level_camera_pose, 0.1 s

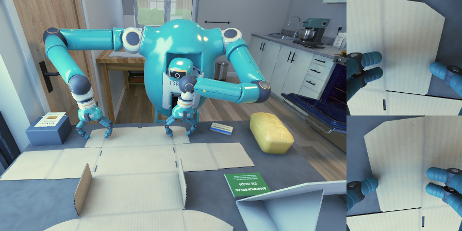R -303 485 636, 10 99 2, 99 -10 10, 61, tips 0 -43 136, 12 36 135, -12 36 135. L 43 486 670, -10 99 0, 99 10 12, 60, tips 0 42 136, 12 -36 136, -12 -36 136. Base. Camera 498, 2 50 86, 100 -4 0
R424621409510599502599490510061t500500500i500500500m500500500 L511621418490599500599510512060t500500500i500500500m500500500 B500500500

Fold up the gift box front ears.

R426619409513599503599487511046t500515498 L509619417487599499598513512046t500487498
